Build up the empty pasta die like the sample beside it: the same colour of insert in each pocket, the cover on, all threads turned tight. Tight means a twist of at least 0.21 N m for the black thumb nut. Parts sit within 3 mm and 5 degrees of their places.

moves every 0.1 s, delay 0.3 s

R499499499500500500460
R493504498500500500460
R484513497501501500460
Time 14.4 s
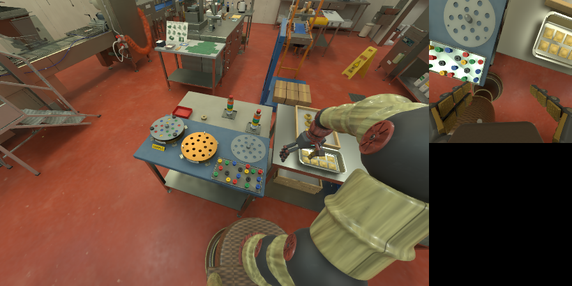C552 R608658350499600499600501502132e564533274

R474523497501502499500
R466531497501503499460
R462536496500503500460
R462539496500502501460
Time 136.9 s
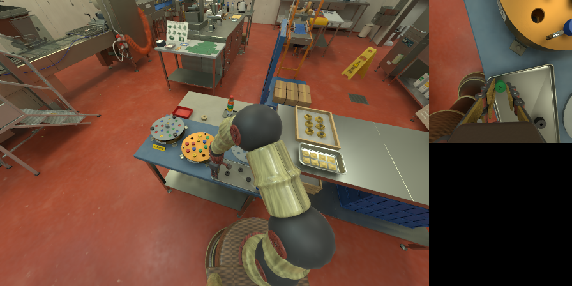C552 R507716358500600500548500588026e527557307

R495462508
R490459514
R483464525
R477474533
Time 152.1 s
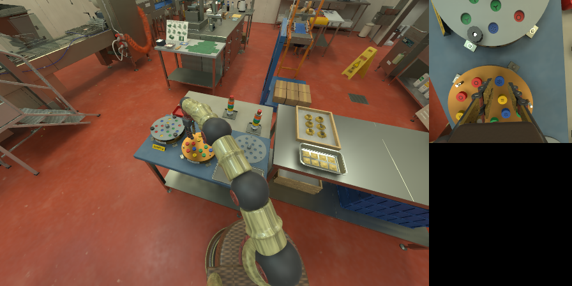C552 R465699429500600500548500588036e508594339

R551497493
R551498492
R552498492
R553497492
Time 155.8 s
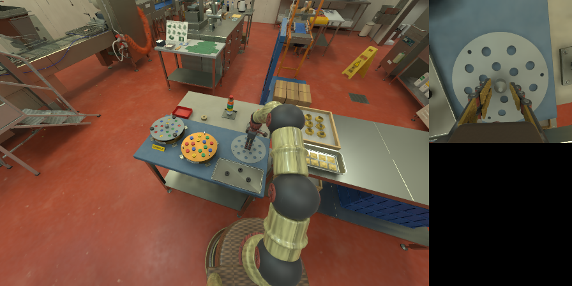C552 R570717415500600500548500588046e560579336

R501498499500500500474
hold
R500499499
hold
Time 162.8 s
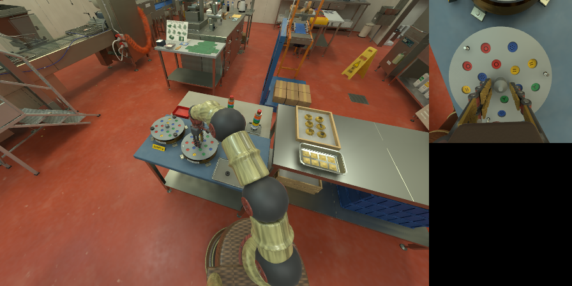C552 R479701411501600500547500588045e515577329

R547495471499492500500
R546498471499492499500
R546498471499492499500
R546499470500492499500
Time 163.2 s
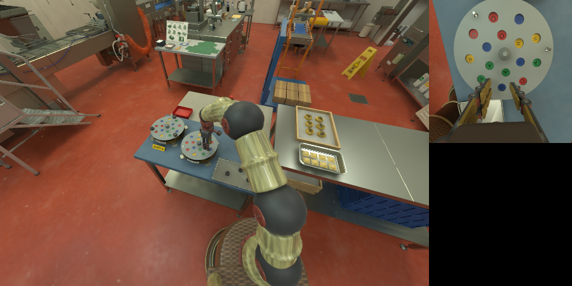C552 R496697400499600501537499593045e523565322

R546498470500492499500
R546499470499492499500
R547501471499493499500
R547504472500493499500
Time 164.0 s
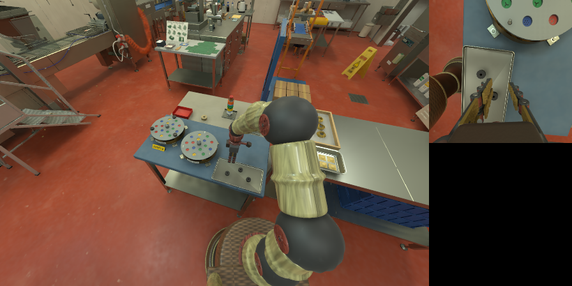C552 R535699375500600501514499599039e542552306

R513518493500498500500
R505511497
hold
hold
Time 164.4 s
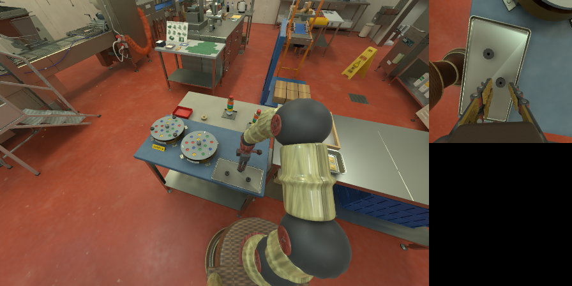C552 R547707367499600500507500600039e548553306

hold
R502506499
R503514500
R503517500
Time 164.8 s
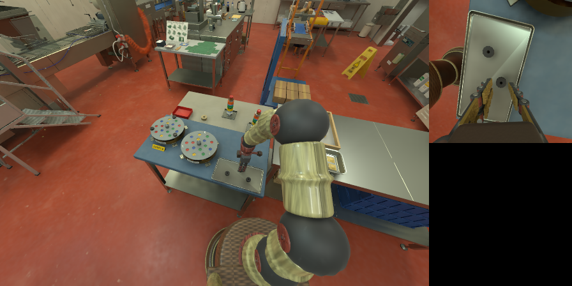C552 R548709367500600500506500600039e549554307

R502514501
R501511500
R500509499
R500505498
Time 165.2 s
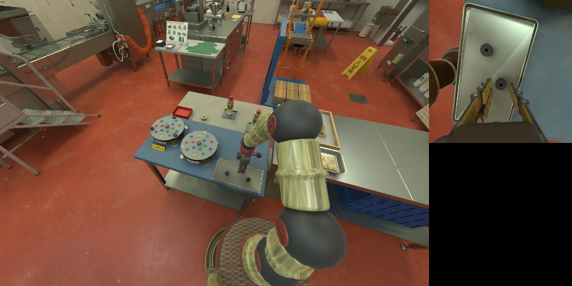C552 R549716367500600500506500600039e549557311

R501501498
hold
R501498499500500500480
hold
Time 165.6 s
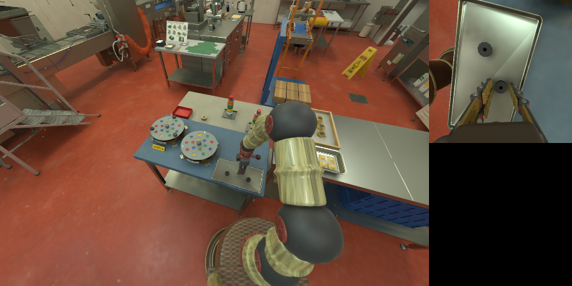C552 R549719367500600500506500600039e549560314

R501499499
R501500499
hold
hold
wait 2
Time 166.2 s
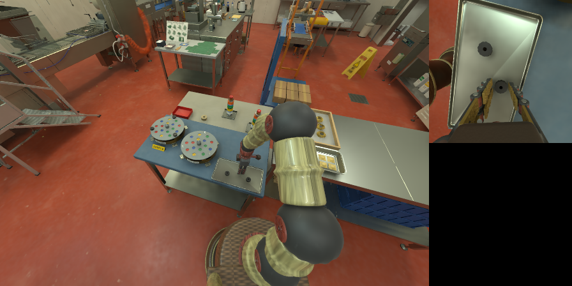C552 R549719367500600500506500600038e549560314

hold
hold
hold
hold
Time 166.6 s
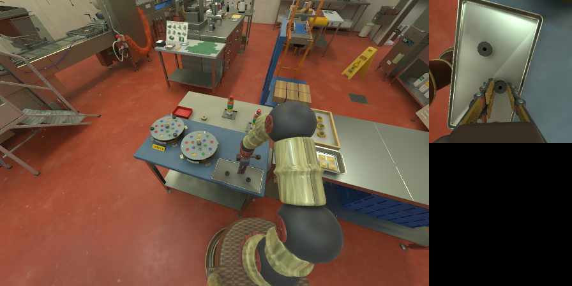C552 R549720367500600500506500600030e549560314

R500485500
R499471501500499500500
R495457505500497500500
R490452511500494500500
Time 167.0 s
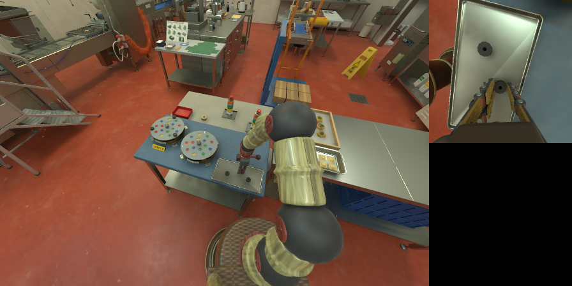C552 R549719367500600500506500600029e549560314

R483452519500491500500
R478457525499488500500
R473464532500486500500
R470472535500484500500
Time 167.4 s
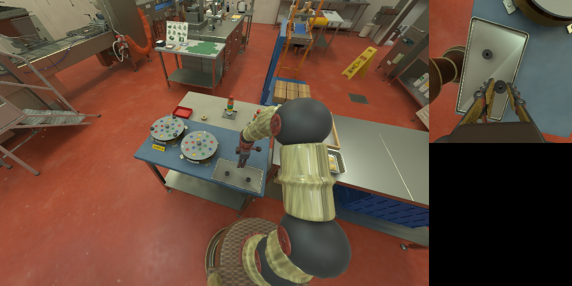C552 R545701371500600501500499600029e548552306

R467479536500483500500
R466483538500482501500
R466488539501481501500
R466492539501481501500
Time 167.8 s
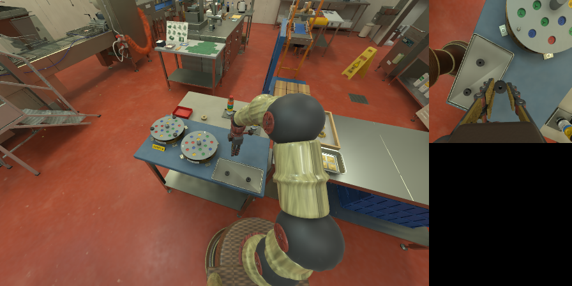C552 R533687385501600500478501598029e543549306

R465495538501481501500
R465496539501482501500
R465498539501482500500
R465499539501481500500
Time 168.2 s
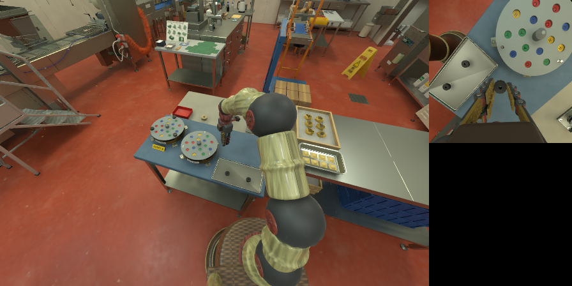C552 R518683402501600499452501588029e537555315

R466500539501481501500
R466500539501481501500
R467500538501482501500
R468501535501483501500
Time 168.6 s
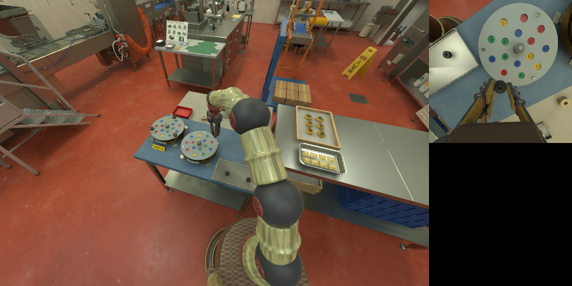C552 R503683420501600499429501570029e529567327

R475502527501487501500
R485503517501491500500
R494500507
R499498500501499501500
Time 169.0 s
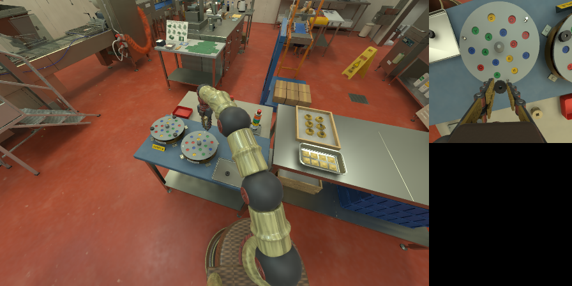C552 R488684436500600499413501549029e521584338

hold
hold
hold
hold
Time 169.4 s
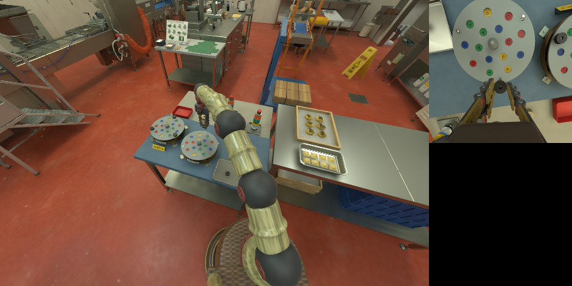C552 R485685439500600500410500544029e518590342

R501499499
R502499499
R502498499
hold
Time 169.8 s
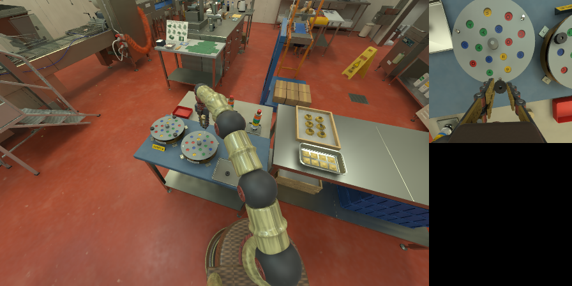C552 R485685439500600500410500544029e518591342

hold
hold
R502509498
R502520498
R503525498
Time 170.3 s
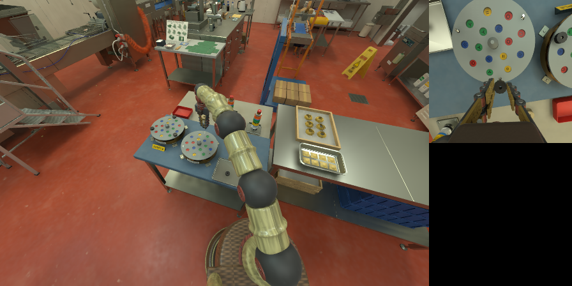C552 R485685440500600500410500544029e518591342

R502520499
R502515499501500500500
R501512498
R501506498
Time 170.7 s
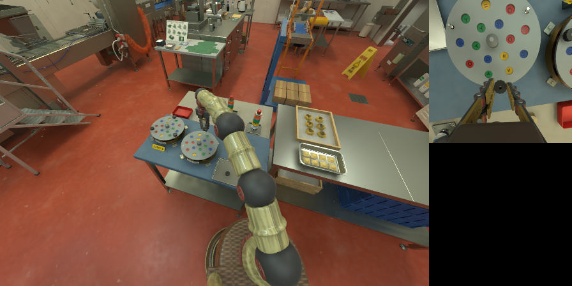C552 R486694440500600499410500544029e518594343

hold
hold
hold
hold
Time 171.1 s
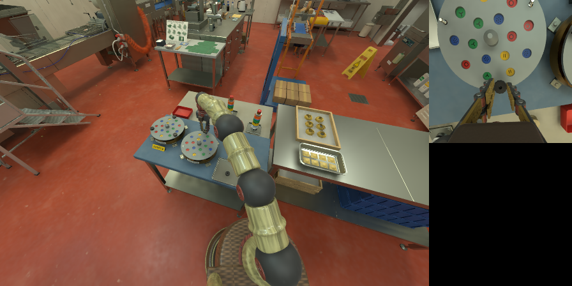C552 R486699440500600500410500544029e518597344

hold
R502497497
hold
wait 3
R501499499
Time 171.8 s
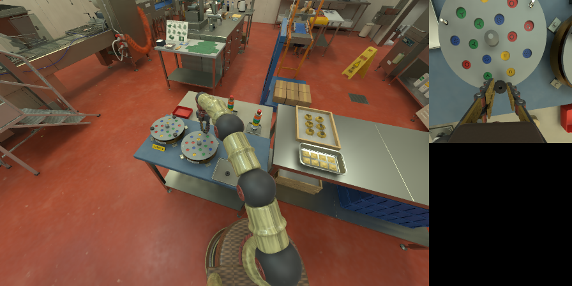C552 R486698439500600500410500544029e518596344

R500500500
R500501500
R501502499
R502503498
R502503498
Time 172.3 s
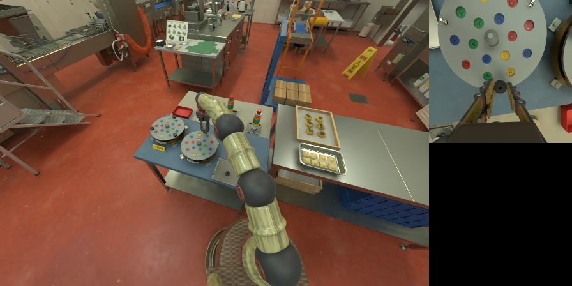C552 R486699440500600500410500544029e518597344

R501502498
hold
hold
R501501498500522500500
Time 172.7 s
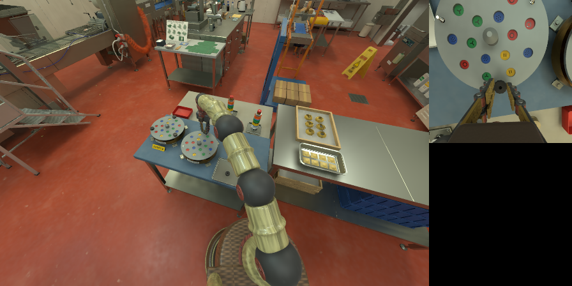C552 R486701440500600500410500544029e518598345

R501501498500545501500
R501501498500554501500
R501501498500554501500
R501501498500554501500
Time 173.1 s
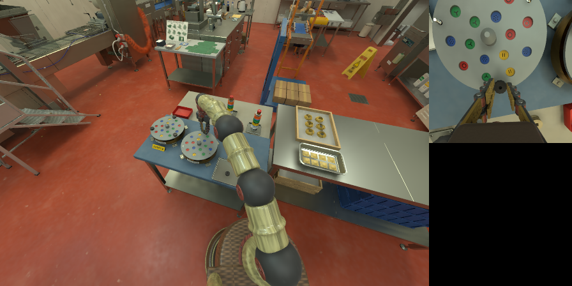C552 R486701440500600500417500555029e518598345

R501501498500555501500
R501501498500555501500
R501500498501555501500
R501500498501555501500
